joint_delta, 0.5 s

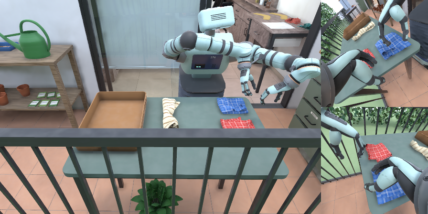R joints 143 20 -90 93 -128 94 -47, 513 178 916, 23 54 -81, 75 -63 -21, 40, tips 12 13 105, 18 65 105, 3 66 105. L joints 100 64 -50 70 158 -120 -5, 607 228 918, -17 9 -98, -7 99 10, 44, tips 12 -11 104, 18 -67 105, 3 -68 105. Torso joints 82. Base. Camera 1407 -240 1468, -81 -4 -59, -4 100 -2

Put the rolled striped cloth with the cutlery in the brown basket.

R517575478530554550453505t500498500i500502500m500502500 L500500500498500500499501t500500500i500500500m500500500 B500500500
